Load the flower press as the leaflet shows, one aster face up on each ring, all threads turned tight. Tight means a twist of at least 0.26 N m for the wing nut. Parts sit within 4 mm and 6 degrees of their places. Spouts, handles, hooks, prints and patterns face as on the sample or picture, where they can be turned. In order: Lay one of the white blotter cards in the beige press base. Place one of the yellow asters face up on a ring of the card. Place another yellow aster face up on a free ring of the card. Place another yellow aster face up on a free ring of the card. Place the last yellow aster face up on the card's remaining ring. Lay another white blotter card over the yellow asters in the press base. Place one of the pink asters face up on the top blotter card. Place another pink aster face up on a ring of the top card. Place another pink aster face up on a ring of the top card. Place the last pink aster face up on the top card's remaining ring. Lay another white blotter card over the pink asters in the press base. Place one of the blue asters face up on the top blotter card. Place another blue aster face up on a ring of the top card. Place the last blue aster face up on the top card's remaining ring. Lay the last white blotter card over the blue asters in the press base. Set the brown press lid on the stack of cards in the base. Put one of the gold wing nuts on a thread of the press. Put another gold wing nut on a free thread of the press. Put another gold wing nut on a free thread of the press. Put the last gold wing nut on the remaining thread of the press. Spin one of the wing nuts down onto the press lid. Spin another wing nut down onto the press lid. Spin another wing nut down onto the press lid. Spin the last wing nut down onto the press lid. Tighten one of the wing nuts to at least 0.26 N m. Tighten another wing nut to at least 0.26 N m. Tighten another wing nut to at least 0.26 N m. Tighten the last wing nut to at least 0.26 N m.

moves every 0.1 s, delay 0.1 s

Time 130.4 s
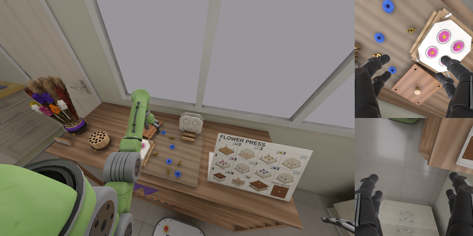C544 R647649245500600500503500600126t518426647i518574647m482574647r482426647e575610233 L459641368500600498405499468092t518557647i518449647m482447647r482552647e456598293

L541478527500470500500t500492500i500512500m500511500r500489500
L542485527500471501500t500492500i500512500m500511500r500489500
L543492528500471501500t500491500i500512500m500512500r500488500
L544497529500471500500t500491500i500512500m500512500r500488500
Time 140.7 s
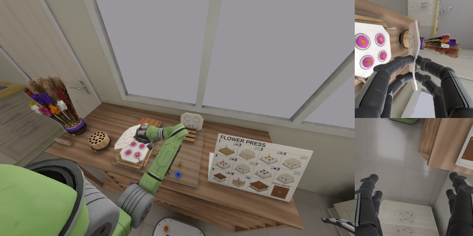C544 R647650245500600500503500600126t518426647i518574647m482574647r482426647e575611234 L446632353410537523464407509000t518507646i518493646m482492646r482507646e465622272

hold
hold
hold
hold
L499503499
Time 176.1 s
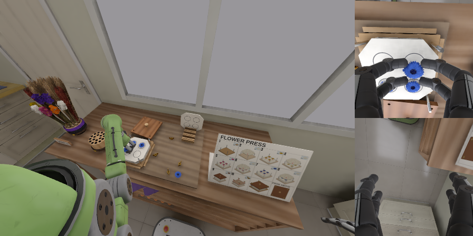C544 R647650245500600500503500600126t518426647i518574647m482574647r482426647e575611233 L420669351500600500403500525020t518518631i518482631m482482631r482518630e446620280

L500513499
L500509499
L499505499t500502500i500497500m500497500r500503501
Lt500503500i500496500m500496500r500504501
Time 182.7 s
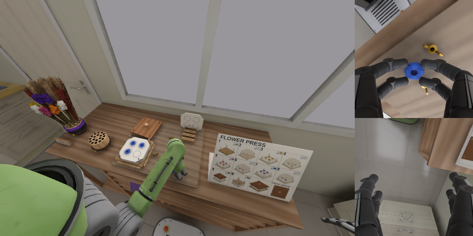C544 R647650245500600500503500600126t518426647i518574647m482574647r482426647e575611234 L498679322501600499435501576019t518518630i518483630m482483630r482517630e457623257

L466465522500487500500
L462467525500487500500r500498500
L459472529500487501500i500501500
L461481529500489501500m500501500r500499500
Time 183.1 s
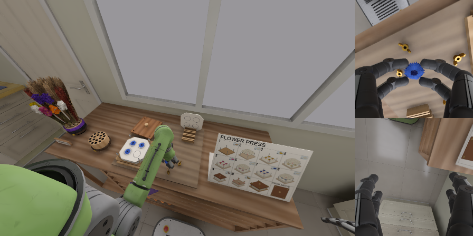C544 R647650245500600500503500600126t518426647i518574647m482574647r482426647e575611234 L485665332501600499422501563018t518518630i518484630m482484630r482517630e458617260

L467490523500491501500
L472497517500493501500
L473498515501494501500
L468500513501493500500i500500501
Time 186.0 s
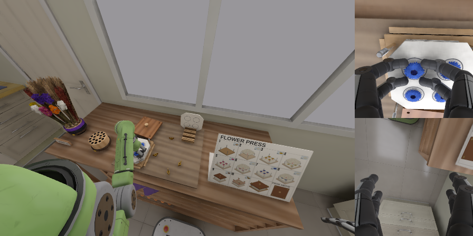C544 R647650245500600500503500600126t518426647i518574647m482574647r482426647e575611234 L436674347500600500403500525020t518519630i518483630m482482630r482518630e452620272

hold
Lm500499500
hold
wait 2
L499497499
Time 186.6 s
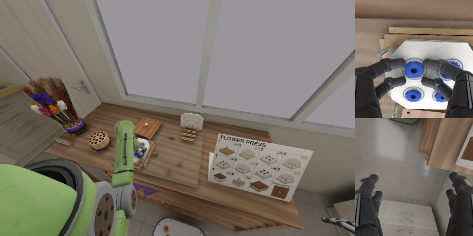C544 R647650245500600500503500600126t518426647i518574647m482574647r482426647e575611234 L436674347500600500403500525027t518522631i518479631m482479631r482522630e452620272

L500492500
L501484504
L502477508e499492510
L502474510e498492514
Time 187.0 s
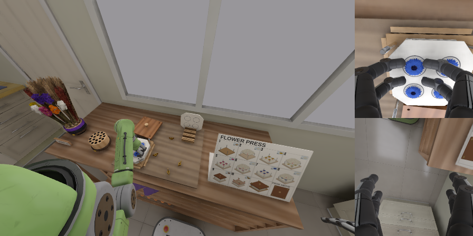C544 R647650245500600500503500600126t518426647i518574647m482574647r482426647e575611234 L436671347500600500403500525027t518522631i518479631m482479631r482522630e452619273

L502473512e498493516
L502479510
L501486506
L500493502
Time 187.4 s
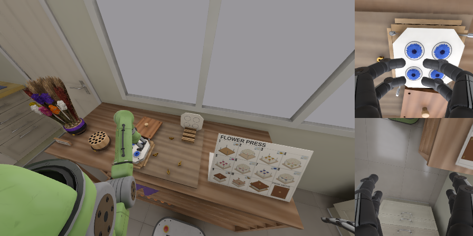C544 R647649245500600500503500600126t518426647i518574647m482574647r482426647e575610233 L437661352500600500403500525027t518522631i518479631m482479631r482522630e451616278

hold
hold
hold
Lr500500501
Lt500506505i500494506m500494506r500506506
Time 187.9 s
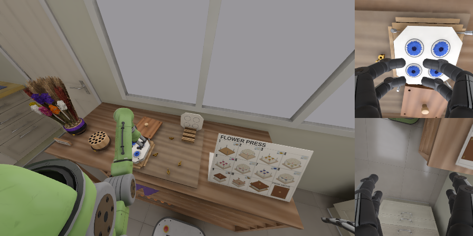C544 R647649245500600500503500600126t518426647i518574647m482574647r482426647e575610234 L437659353500600500403500525027t518522631i518479631m482479631r482522630e451615279

Lt500519513i500478515m500478515r500522515
Lt500538516i500460516m500460516r500540516
Lt500543510i500455509m500455509r500544509
Lt500528503r500531502
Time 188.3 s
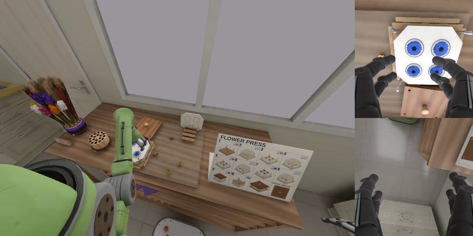C544 R647649245500600500503500600126t518426647i518574647m482574647r482426647e575610233 L437659353500600500403500525067t518541644i518458645m482458645r482542645e451615279

Lt500517499r500516499
Lt500507499i500495499m500495499
hold
L500499500500499500500t500495500i500503500m500503500r500497500
L502496503500496500500t500489500i500509500m500509500r500491500
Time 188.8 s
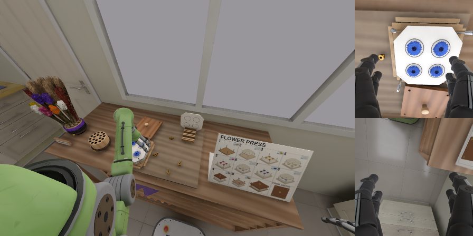C544 R647649245500600500503500600126t518426647i518574647m482574647r482426647e575610233 L437659353500600500403500525126t518574647i518426647m482427646r482574647e451615279

L505492507500491500500t500488500i500512500m500512500r500489500
L509484514500483500500t500491499i500511499m500511499r500490499
L513477521499476501500t500494499i500511499m500511499r500490499
L517471527499469501500t500495500i500512500m500512500r500490500
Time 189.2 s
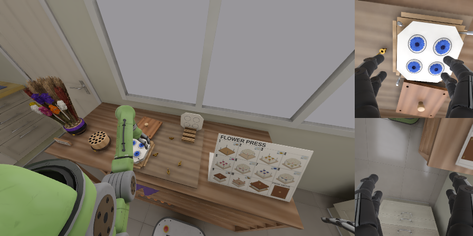C544 R647649245500600500503500600126t518426647i518574647m482574647r482426647e575610234 L439657355500600500401500516109t518562647i518437647m482437647r482564647e451611282

L520468530500465500500t500495500i500513500m500513500r500488500
L522466532500462500500t500494500i500513500m500513500r500488500
L522466533500461500500t500493500i500512500m500513500r500489500
L523470535500461501500t500492500i500513500m500513500r500488500
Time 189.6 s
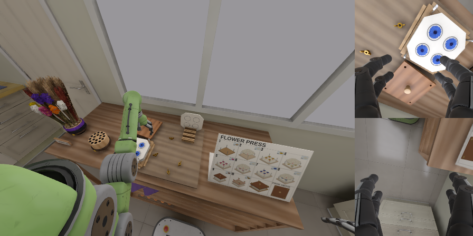C544 R647649245500600500503500600126t518426647i518574647m482574647r482426647e575610233 L448644368500600498406499465085t518554647i518453646m482453646r482549647e453598294

L524477537500461501500t500492500i500512500m500512500r500488500
L527485540500461501500t500491500i500512500m500512500r500488500
L528492542500461501500t500491500i500512500m500512500r500488500
L528497542501461501500t500490500i500512500m500512500r500488500
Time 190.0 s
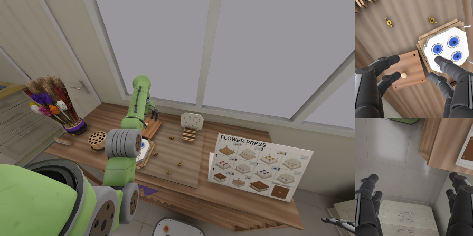C544 R647649245500600500503500600126t518426647i518574647m482574647r482426647e575610233 L458634384499600496439497420061t518544647i518467646m482468646r482536647e457584310

L528499542501462501500t500488500i500512500m500512500r500488500
L525500538501466501500t500488500i500510500m500506500r500487500
L522500533501470501500t500488500i500505500m500505500r500494500
L515500524502478500500t500488500i500503500m500503500r500494500
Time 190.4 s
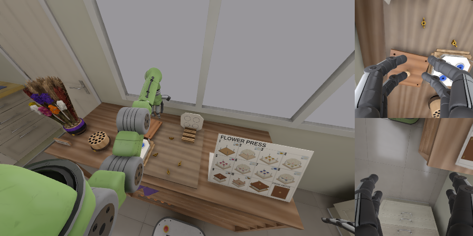C544 R647649245500600500503500600126t518426647i518574647m482574647r482426647e575610233 L469633401499600495488495401034t518531647i518481647m482481646r482522647e462575327

L509499515502486500500t500496500m500502500r500497499
L503500506t500492497i500515495m500515495r500483494
L500500501501498500500t500497500i500501500m500501500r500499500
Lt500494498i500506498m500506498r500494498
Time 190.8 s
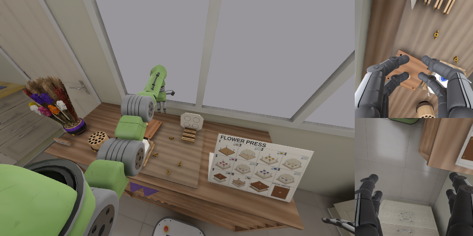C544 R647649245500600500503500600126t518426647i518574647m482574647r482426647e575610233 L474633408500600495511495401022t518521647i518484646m482483646r482517646e465569334

L499500499t500485495i500516492m500517492r500484492
Lt500499501i500495502m500496502r500505502
Li500491503 B500500499
B499502491
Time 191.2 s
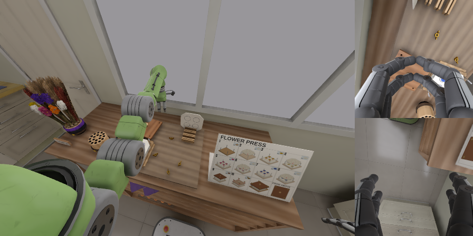C544 R647649245500600500503500600126t518426647i518574647m482574647r482426647e575610233 L474633408500600496511496401000t518510644i518496642m482494643r482506643e465569334

Lm500495501 B499506475
B498510457
B498513443
B497514435
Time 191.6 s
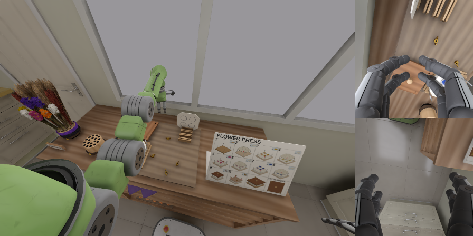C544 R647650245500600500503500600126t518426647i518574647m482574647r482426647e574610233 L474633408500600496511496401016t518516647i518484646m482485647r482516647e465570334

B497515431
B497515433
B497513441
B498510454
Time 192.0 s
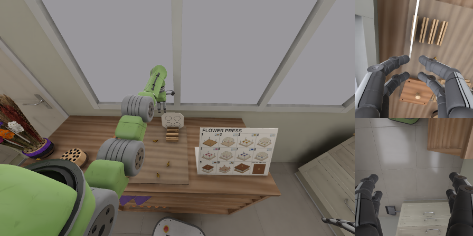C544 R647649245500600500503500600126t518426647i518574647m482574647r482426647e575610233 L474633408500600496511496401016t518516647i518484646m482484646r482516647e465570334

B498507470
B499503487
hold
hold
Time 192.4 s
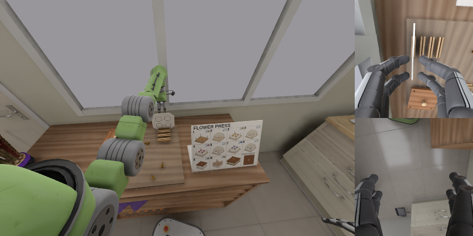C544 R647649245500600500503500600126t518426647i518574647m482574647r482426647e575610233 L475633408500600496511496401016t518516647i518484646m482484646r482516647e465570334

hold
hold
hold
hold
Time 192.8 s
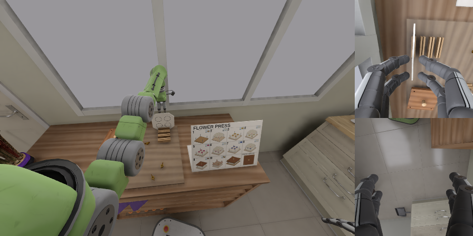C544 R647649245500600500503500600126t518426647i518574647m482574647r482426647e574610233 L474633408500600496511496401016t518516647i518484646m482484646r482516647e465570334

L498502498
L498505499500501500500
L498510499
L498513498500501499500
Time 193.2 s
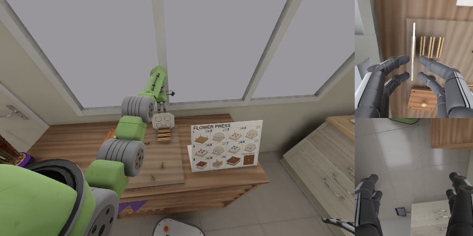C544 R647649245500600500503500600126t518426647i518574647m482574647r482426647e575610233 L474634408500600496511496401016t518516647i518484646m482484646r482516647e465570334

L497516498500501499500
L497515498501501499500
L498512498501501500500
L499508498
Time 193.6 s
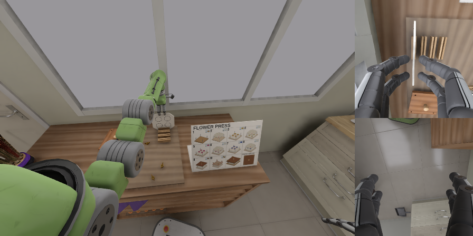C544 R647649245500600500503500600126t518426647i518574647m482574647r482426647e575610233 L474640408501600496509496401016t518516647i518484646m482484646r482516647e464574334

hold
hold
hold
Lt500495500i500504500m500505500r500494500
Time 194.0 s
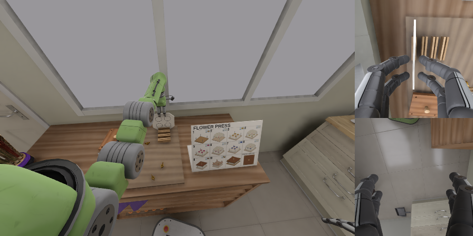C544 R647649245500600500503500600126t518426647i518574647m482574647r482426647e575610233 L474643409500600496509496400016t518516647i518484646m482484646r482516647e465576334

hold
Lt500495500i500504500r500494500
Lt500495500i500504500m500505500r500494499
Lt500495500i500504500m500505500r500494499
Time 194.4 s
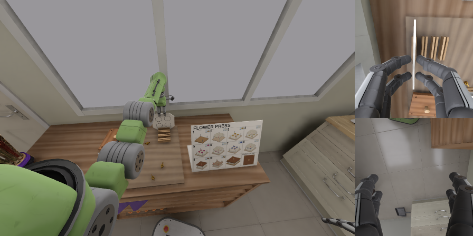C544 R647649245500600500503500600126t518426647i518574647m482574647r482426647e575610233 L474643409500600496509496400007t518511647i518488646m482489646r482510647e465576334

Lt500495500i500504500m500505500r500494500
Lt500496500i500505500m500501500r500499500
Lt500496498i500505498m500506497r500495497
Lt500492495i500512494m500514493r500487493
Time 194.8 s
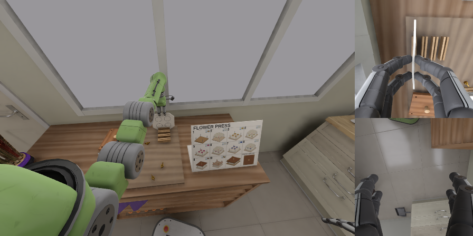C544 R647649245500600500503500600126t518426647i518574647m482574647r482426647e575610233 L474642409500600496509496400001t518507648i518490647m482490647r482508647e465576334

L499500498t500487492i500519489m500521489r500480489
L499497498i500519490
L499492498i500518491
L500484497
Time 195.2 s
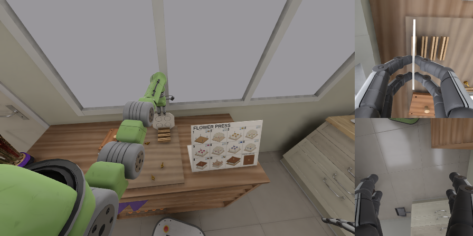C544 R647649245500600500503500600126t518426647i518574647m482574647r482426647e575610233 L474642408500600496509496400000t518506646i518492646m482492646r482507646e465576334

L500477495500501500500
L501475488499502501500t500488494
L503476478498504503500
L505482466498506505500
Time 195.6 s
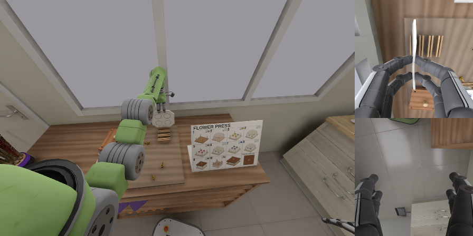C544 R647649245500600500503500600126t518426647i518574647m482574647r482426647e575610233 L474633406499600496507496400000t518506646i518492646m482492646r482507646e465572332

L507490455497509506500
L506496450497511507500
L503499454497512509500
L499501462497513510500
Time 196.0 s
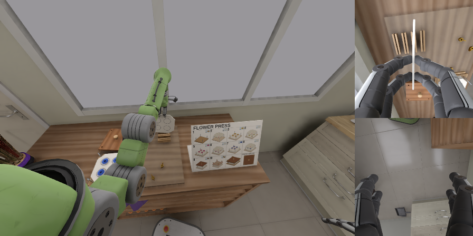C544 R647649245500600500503500600126t518426647i518574647m482574647r482426647e575610233 L476629388490599495494494400000t518506646i518492646m482492646r482507646e468579319

L495503472497513511500
L492504478497514512500
L490504481498514513500
L489503480498515513500
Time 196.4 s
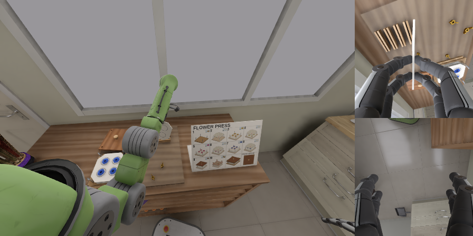C544 R647649245500600500503500600126t518426647i518574647m482574647r482426647e575610233 L474630378473596496476489403000t518506646i518492646m482492646r482507646e470584308

L489503480498515513500
L489503480498515513500
L489503481498515513500
L489503483496514512500
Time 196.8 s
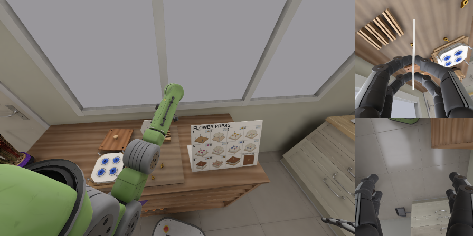C544 R647649245500600500503500600126t518426647i518574647m482574647r482426647e575610233 L469631370455589502459481411000t518506646i518492646m482492646r482507646e471592299

L491503486495513512500
L491503488494513512500
L491503488493513512500
L491502488492512512500
